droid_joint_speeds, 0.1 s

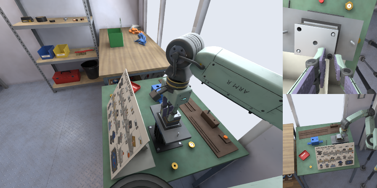R joints 89 106 -60 129 -58 102 -66, 517 -105 231, 0 0 -100, -92 -40 0, 16. Torso joints 610. Base. Head 0 42. Camera 240 0 586, 74 0 -67, 0 -100 0

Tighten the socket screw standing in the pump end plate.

[0.03, -0.09, 0.02, 0.05, -0.04, 0.04, -2.20, 0.87, 0.012, 0.000, 0.000, 0.00, 0.00, 0.00]
